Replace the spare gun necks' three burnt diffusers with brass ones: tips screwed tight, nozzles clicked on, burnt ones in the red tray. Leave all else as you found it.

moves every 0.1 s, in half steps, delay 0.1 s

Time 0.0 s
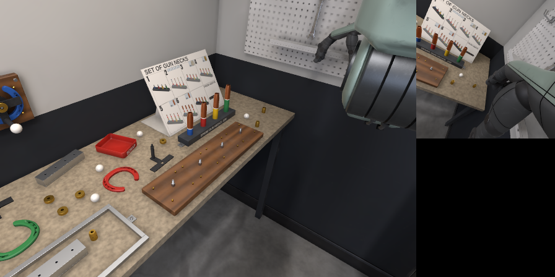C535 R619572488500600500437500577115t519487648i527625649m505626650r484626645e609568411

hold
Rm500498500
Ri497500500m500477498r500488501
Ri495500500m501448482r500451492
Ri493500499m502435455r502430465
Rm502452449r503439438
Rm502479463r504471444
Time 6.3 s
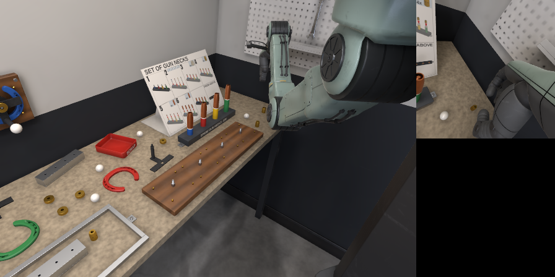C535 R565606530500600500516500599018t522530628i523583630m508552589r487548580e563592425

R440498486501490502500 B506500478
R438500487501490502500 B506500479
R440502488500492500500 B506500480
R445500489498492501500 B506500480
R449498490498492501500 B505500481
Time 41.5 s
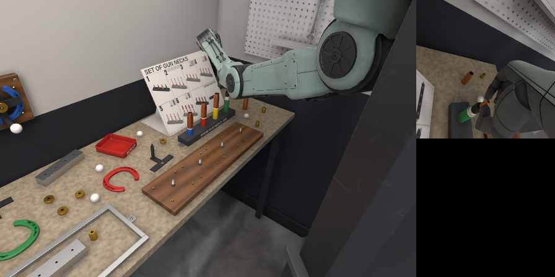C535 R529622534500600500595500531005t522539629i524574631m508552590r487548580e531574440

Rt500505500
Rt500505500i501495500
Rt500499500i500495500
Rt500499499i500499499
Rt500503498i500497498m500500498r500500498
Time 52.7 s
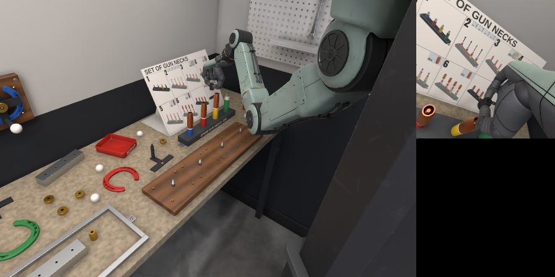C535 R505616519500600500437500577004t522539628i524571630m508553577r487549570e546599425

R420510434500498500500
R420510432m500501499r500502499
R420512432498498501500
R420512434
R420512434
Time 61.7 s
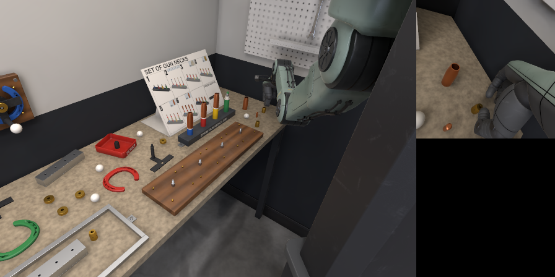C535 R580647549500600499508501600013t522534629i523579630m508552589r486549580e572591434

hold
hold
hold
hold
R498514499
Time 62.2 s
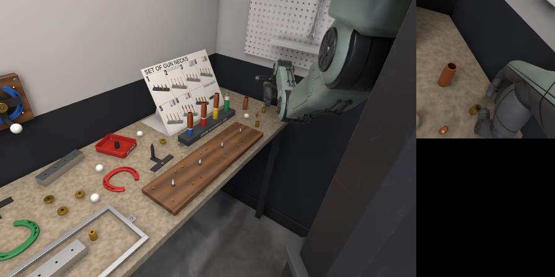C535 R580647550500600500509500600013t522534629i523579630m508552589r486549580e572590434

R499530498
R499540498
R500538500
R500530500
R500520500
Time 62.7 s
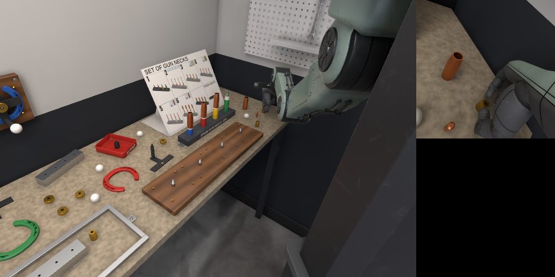C535 R580656550500600500509500600013t522534629i523579630m508552589r486549580e572590434

R500510500
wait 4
Rt500503500i500497500
Rt501505500i501495500
hold
Rt500503500i500495500
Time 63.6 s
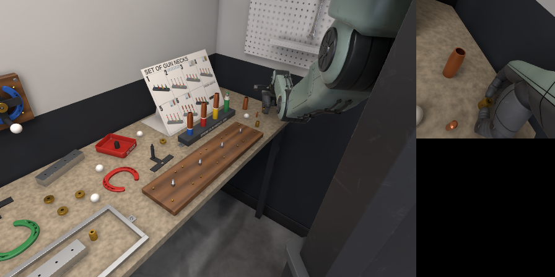C535 R580658550500600500509500600008t522537629i524576631m508552589r486549580e572590434

Ri500495500
Rt500497499i500499499
Rt500500498i500498498m500500499r500500499
Rt501503498i501497498m500500496r500500496
R498490499t501505498i501496498
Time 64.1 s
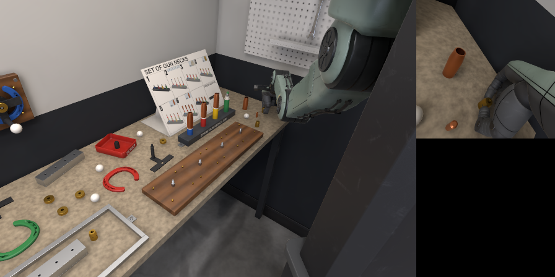C535 R580658550500600500509500600006t522537628i524572630m508552589r486549579e572590434

R495474497t501505499i501495499m500500496r500500496
R484458494500498500500t500505499m500500496r500500497
R464448490m500500496r500500497
R446440485500498500500t500506498i500495498m500500496r500501497
R432436482i501494498m500500496r500501497
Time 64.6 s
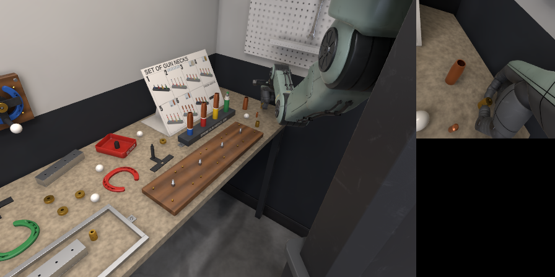C535 R576649548500600500508500600005t522538628i524571630m508552583r486549574e570593432

R425438480498496501500m500500496r500501497
R423440479
R423446479i501494497m500501497r500501497
R419448480500498500500
R419454478500496500500
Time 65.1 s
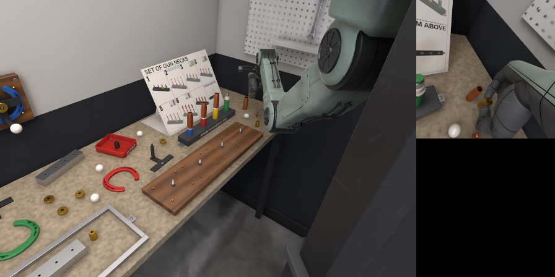C535 R554631542500600501506499600004t522538628i524571631m508553577r486550569e559597428

R416460476498496501500
R423468479
R434476482498498501500
R447486484
R461496488500498500500
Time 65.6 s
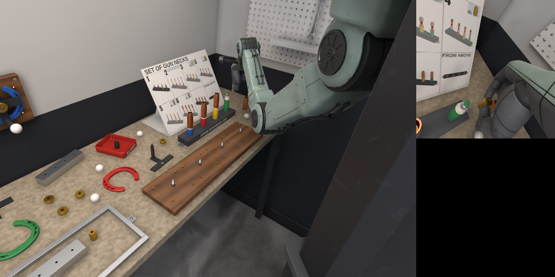C535 R534622536500600500503500600005t522538628i524571631m508553576r486551568e550598427

R475500493
R489500497498498501500
hold
R502500501
hold
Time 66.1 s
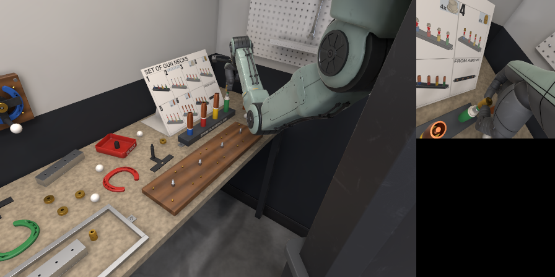C535 R529622535500600500502500600005t522538628i524571631m508553576r486551568e549598427

hold
R500506500506500500500
R500514500513500500500
R501528498509500502500
R502534499
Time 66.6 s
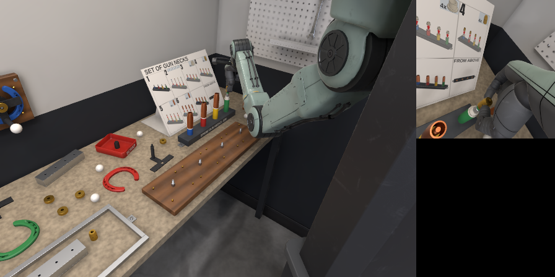C535 R529624535499600505502495600005t522538628i524571631m508553576r486551568e549601423

R500530500
R500518500502500499500
hold
hold
R500502500t501504499i501496498m500501500r500501499
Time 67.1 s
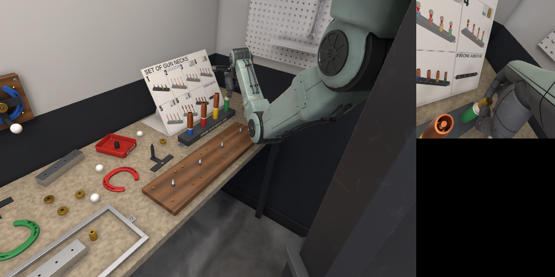C535 R530630535499600506502494600005t522538628i524571631m508553576r486551568e550602422

Rt500501499i500498499m500501500r500501500
Rt500499500i500501500m500499500r500499500
Rm500499500r500499501
Rt500499500i500501500
Rt500499500i500501500
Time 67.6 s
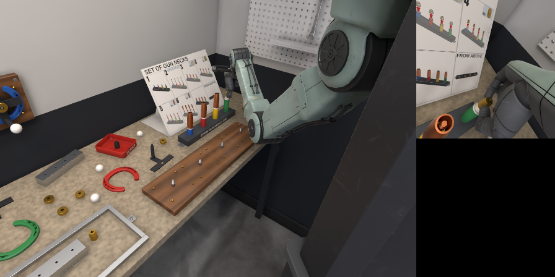C535 R529630535499600506502494600007t522537628i524573631m508553576r486550568e550602422

Rt500496500i500503500
Rt500494501i499507499m500500504r500499503
Rt500496501i499506500m500500507r500499506
Rt500499500m500499510r500499507
R500496500t500502500m500499508r500499507
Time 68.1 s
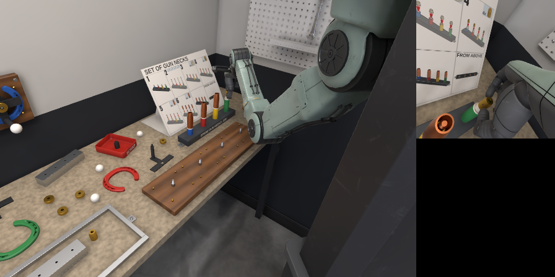C535 R530630535499600506502494600015t522532629i523579631m508553583r486549574e550602422

R501482502500496500500m500500506r500499505
R502466501500492500500r500499504
R502464501498488501500i500499500m500501502r500500502
R507472502498486501500
R540492501498482501500m500500501
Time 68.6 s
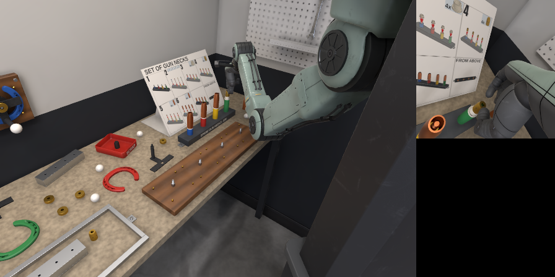C535 R530623536499600505494494600013t522534629i523579631m508553589r486548580e551600424

R575514499498478499500
R595534497498478499500
R599546498496480501500
R593560498496480499500
R583566499498480499500
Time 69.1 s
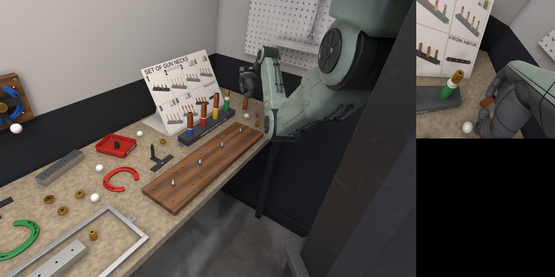C535 R552631535499600503476497597013t522534629i523579631m508552589r486548580e562601424

R568562499498484499500
R556550500498486499500
R539538499498490499500
R525526499499494498500
R512514499
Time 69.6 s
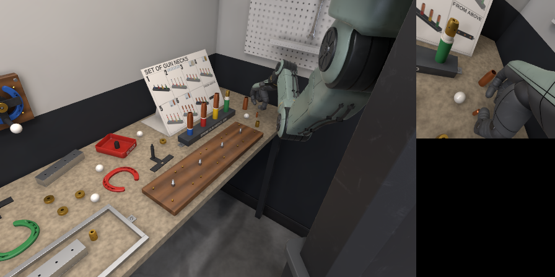C535 R568646535500600500462500593013t522534629i523579631m508552589r486548580e572600425

hold
hold
hold
R501514502t500503500i500496500
R501528504t500504500i500495500
R501536502t500504500
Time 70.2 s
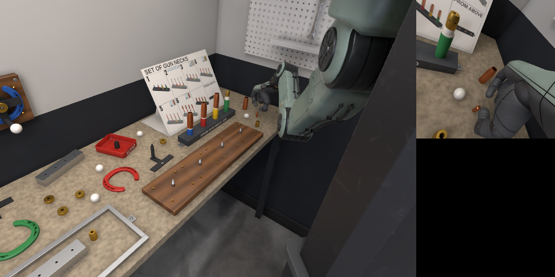C535 R568647535500600500462500593012t522534629i523578631m508552589r486548580e573600425

R501538502t500501499i500498499
R500532500t500498500i500499500
R500520500t500501500
R500508500t500500499i500498499m500500499
Rt500501500i500500499m500500501
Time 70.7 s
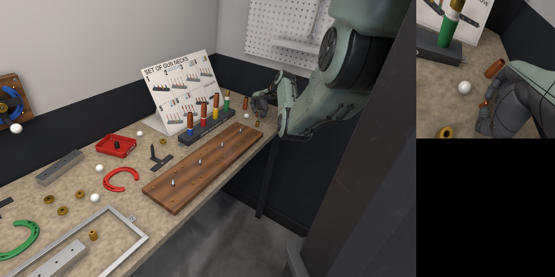C535 R569656536500600500462500593007t522537629i524574631m508552589r486548580e573600424

R499500498t500501500i500501500m500500501
Ri500501501m500500501
R500500500i500499500
Rt500504500i500495500
R500500500t500504500
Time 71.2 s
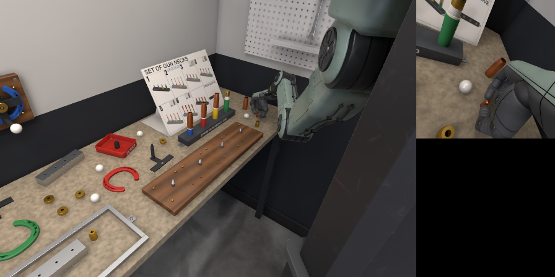C535 R569656536500600500462500593005t522539629i524573630m508552590r486548580e572601424

Rt500504500i501495500
Rt500503500i501495500
Rt500503500i501495500
Rt500499499i500499499
Rt500502498i500498498m500500497r500500498
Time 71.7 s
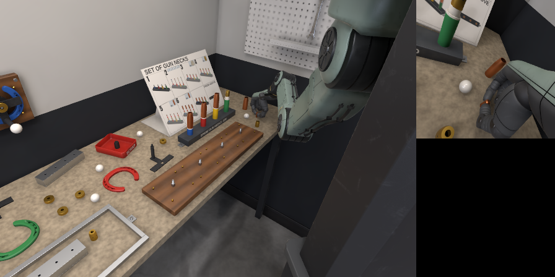C535 R568656536500600500462500593000t522542629i525568631m508552590r486548580e572601424

Rt501505496i501495496m500499496r500500496
Rt501507497
R500496500i501494497m500500496r500500496
R496480501500496500500t501506498m500500496r500500497
R493460504500490500500m500500496r500500497
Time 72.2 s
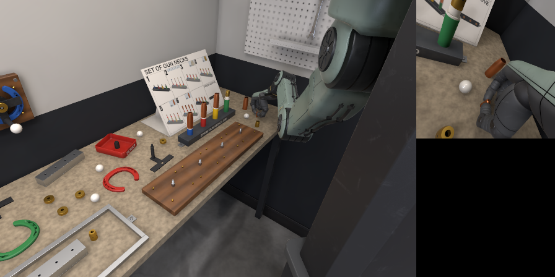C535 R568655536500600500461500592000t522543627i525567630m508552584r486549574e573600424

R478438511500484500500m500500496r500501497
R462424513498478501500m500500496r500501497
R448414515498474501500
R439414513500472500500m500500497r500501497
R433422507500472500500
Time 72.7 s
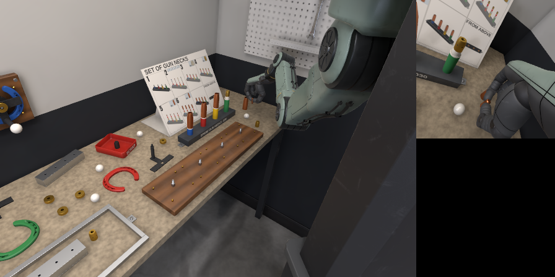C535 R559637539500600500445500583000t522543627i525567630m508552579r486550571e571594431

R425432499499472502500m500501498r500501498
R423442493499472502500
R422454489500474500500m500502498r500501499
R430470489500478500500
R439482491498482501500
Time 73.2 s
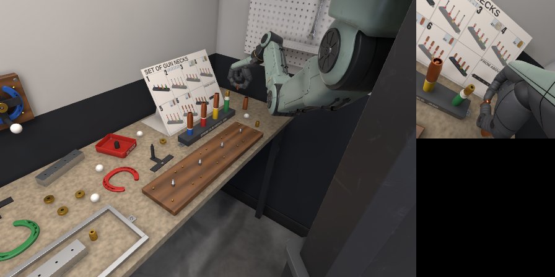C535 R538621537500600501425500566000t522543627i525567630m508554576r486551568e564587438

R452496491498486501500
R467504493501492502500
R482504497501496502500
hold
hold
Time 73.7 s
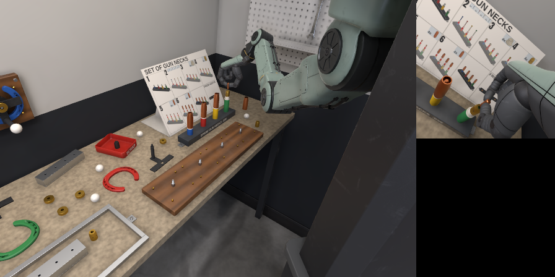C535 R529620535500600500419500559000t522543627i525567630m508554575r486551568e559585439

hold
hold
R501508502504500505500
R502512501507500510500
R502512499505500509500
R500508500
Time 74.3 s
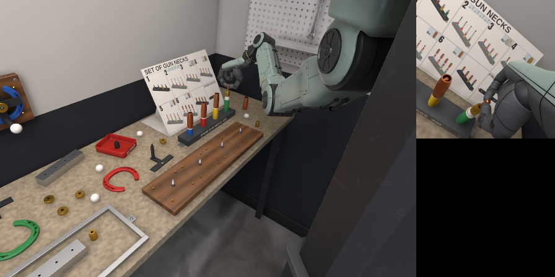C535 R529622536495600503420495559000t522543627i525567630m508554575r486551568e561587437

R500506500
R500506500500502500500
R500504500502516499500
R500504500500532500500
R502504499500550500500
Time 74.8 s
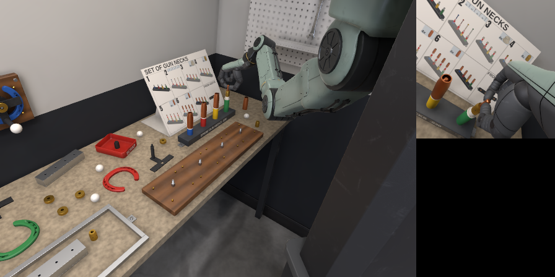C535 R529623536495600504427493568000t522543627i525567630m508554575r486551568e560591434

R502504499500564500500
R501504498500572500500
R501504498500572500500
R501504498499572498500
R501504498499572498500
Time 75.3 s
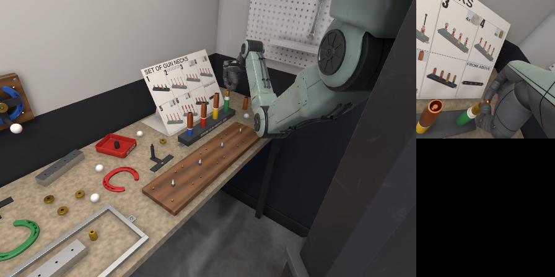C535 R529623535498600506483493598000t522543627i525567630m508554575r486551568e552600424

R499504498499572498500
R499504498499574498500
R499502498499576498500
R499500498499578498500
R499498498499566498500
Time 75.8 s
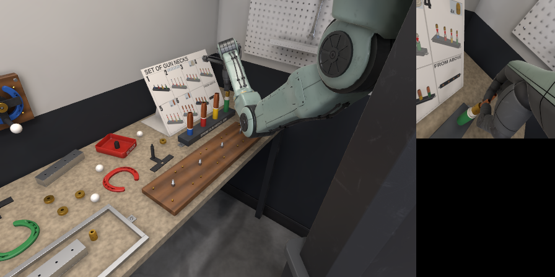C535 R530623535502600506552494585000t522543627i525567630m508554575r486551568e541596426

R500498500499536498500
hold
hold
R502500499500500500500i501495498
R504502499t500502499i500498499
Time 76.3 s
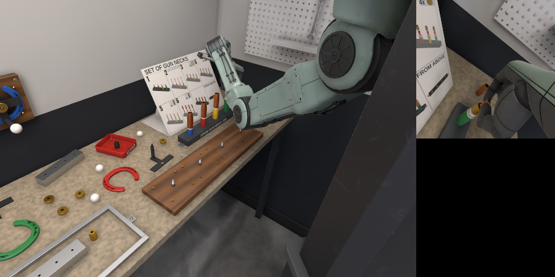C535 R530622534504600505564493576000t522543628i525567630m508554575r486551568e538593428

R514508498495494504500t500499500i500500499
R526514495490488507500i500501500
R533512499492488507500t500499500
R530504510497488503500t500499500i500503501m500500501r500500501
R525500520498486501500t500496500i499507500m500499506r500498505
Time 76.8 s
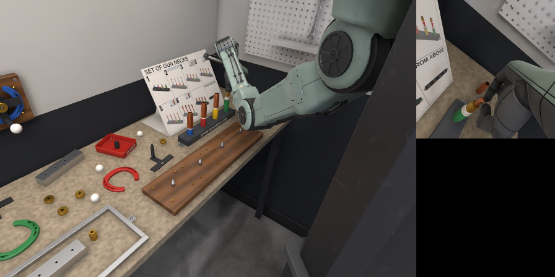C535 R535624534500600500559500581000t522542628i525568630m508554575r486551568e542595428

R519500528500486500500t500497501i499506501m500499507r500499506
R514498535500486500500m500500507r500499506
R506500536500486500500m500500507r500499506
R489500528501488502500i500501500m500500506r500499506
R472500519502488501500m500499505r500499504
